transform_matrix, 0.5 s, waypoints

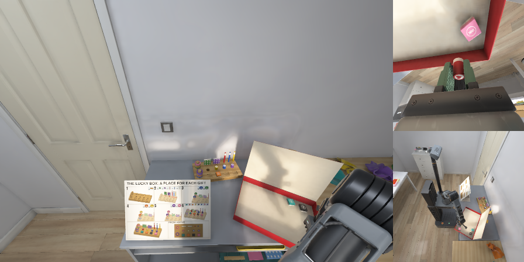R 266 -344 97, -15 7 -99, -43 -90 0, 23. Base. Camera 29 167 808, 85 1 -53, 1 -100 0
matrix: 0.891 -0.429 -0.148 0.266 -0.423 -0.903 0.070 -0.344 -0.164 0.000 -0.987 0.097; gripper: 0.023
base: 0.000 0.000 0.000

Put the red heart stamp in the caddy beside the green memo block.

matrix: 0.978 0.101 -0.184 0.352 0.112 -0.992 0.049 -0.287 -0.178 -0.068 -0.982 0.131; gripper: 0.018
